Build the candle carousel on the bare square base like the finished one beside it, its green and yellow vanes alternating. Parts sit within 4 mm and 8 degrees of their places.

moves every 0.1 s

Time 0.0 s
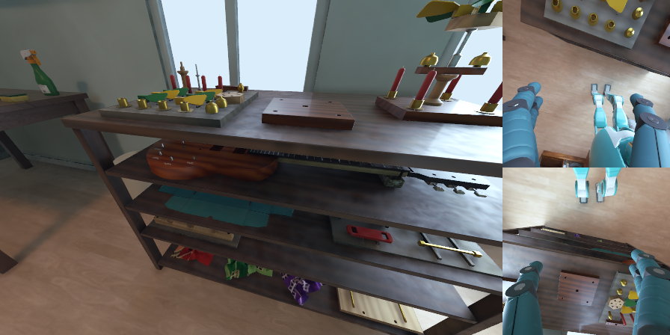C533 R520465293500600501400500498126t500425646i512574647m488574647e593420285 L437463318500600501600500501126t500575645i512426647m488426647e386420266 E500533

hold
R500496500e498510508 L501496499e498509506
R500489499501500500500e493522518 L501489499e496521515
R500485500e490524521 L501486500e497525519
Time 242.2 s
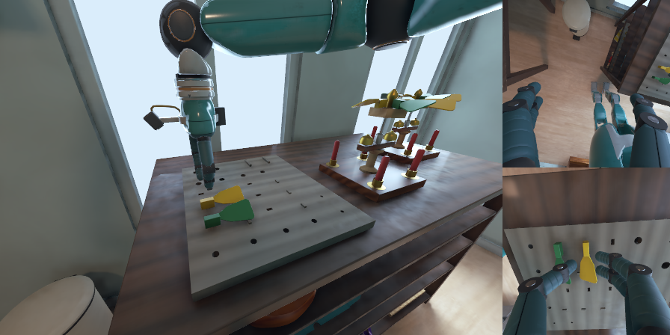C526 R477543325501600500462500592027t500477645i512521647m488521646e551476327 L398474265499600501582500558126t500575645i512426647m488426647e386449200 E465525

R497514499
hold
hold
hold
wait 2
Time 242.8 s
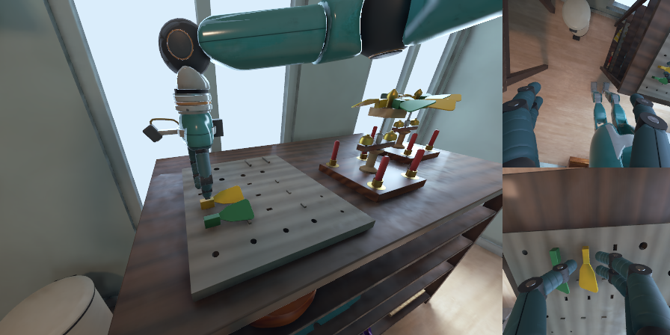C526 R476547324500600500462500592027t500477645i512521647m488521646e550478327 L398474265499600501582500558126t500575645i512426647m488426647e386449200 E465525

hold
R500510499t500504500i500495500m500496500e499501500
R500518499
R500519500t500504500i500495500m500496500
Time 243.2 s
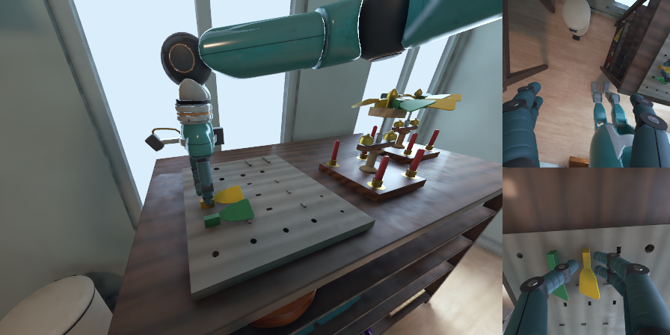C526 R476551324500600500462500592020t500481645i512518647m488519646e550479327 L398474266499600501582500558126t500575645i512426647m488426647e386449200 E465525

R500515500t500504500i500495500m500496500
R500509500t500504500i500495500m500496500
Rt500504500i500495500m500496500
Rt500504500i500495500m500496500
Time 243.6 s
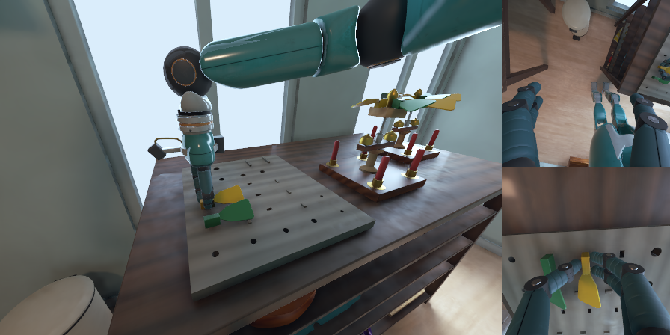C526 R476555324500600500462500592012t500485645i512513647m488514646e549482326 L398474265499600501582500558126t500575645i512426647m488426647e386449200 E465525

Rt500504500i500495500m500496500
Rt500499500i500499499m500496500
Rt500501500i500498499m500499500
Rt500505498i500495498m500497499
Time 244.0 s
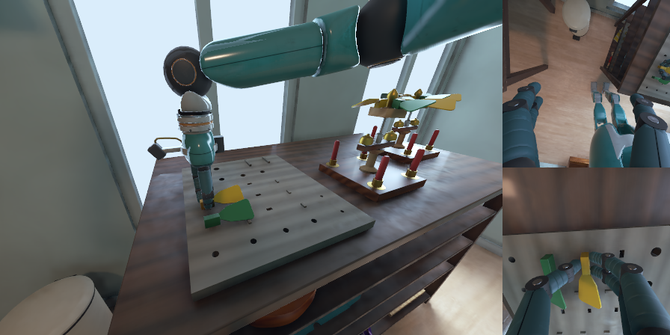C526 R476555324500600500462500592010t500485646i512512647m488512647e549482326 L398474265499600501582500558126t500575645i512426647m488426647e386449200 E465525

Rt500510496i500492497m500495497
Rt500511495i500491497m500493497
hold
R500498500t500510496
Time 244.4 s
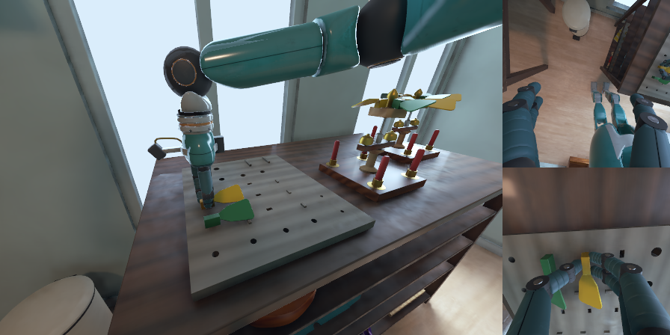C526 R476555324500600500462500592007t500487645i512511647m488512646e549482326 L398474265499600501582500558126t500575645i512426647m488426647e386449200 E465525

R500491500i500491496
R501482500500499500500
R506469502500498500500
R512458505500497500500
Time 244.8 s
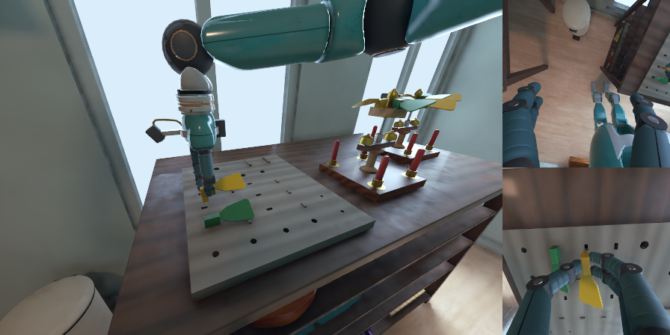C526 R478544325500600501460499592007t500487645i512511646m488512646e551478327 L398474265499600501582500558126t500575645i512426647m488426647e386449200 E465525

R524457511500494500500
R534462515499491500500
R542469518499489500500
R545473520500489500500e543479496
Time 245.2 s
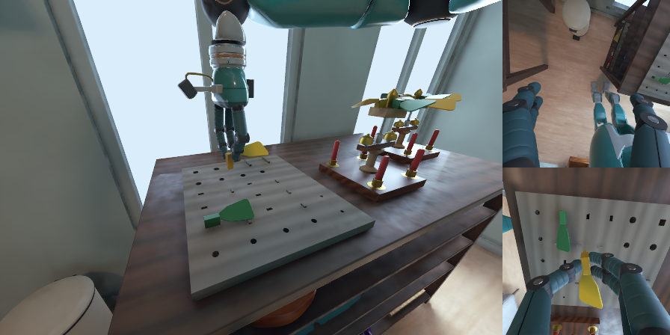C526 R493529332499600500448499585007t500487645i512511646m488512646e565468327 L398474266499600501582500558126t500575645i512426647m488426647e386449200 E465525

R547477520500488499500e544479492
R548478520500488499500
R548478521500487500500
R548480521499487500500
